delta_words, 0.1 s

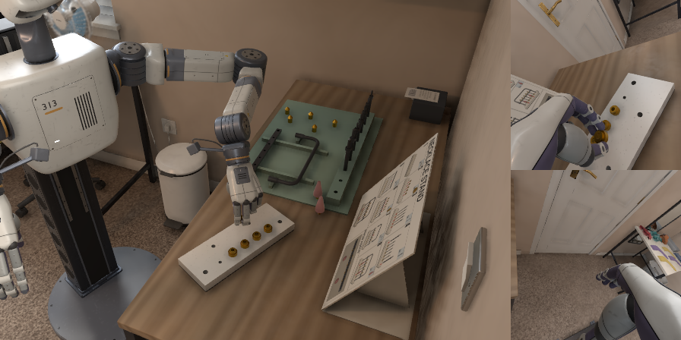R -437 655 547, -1 100 0, 39 0 -92, 96, tips 15 -12 123, 21 106 124, 4 106 125, -13 107 122, -28 104 102. L -45 804 821, 0 100 0, -27 0 96, 16, tips 15 -29 125, 24 -60 125, 6 -60 126, -10 -41 61, -22 -40 55. Base. Camera 897, 0 62 78, 100 1 0

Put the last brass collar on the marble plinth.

R right 0 tipaway 0 L left 27 down 2 near 55 cw 2 close 15t500492498i499502499m500504499r500500500l500500501 B500500500
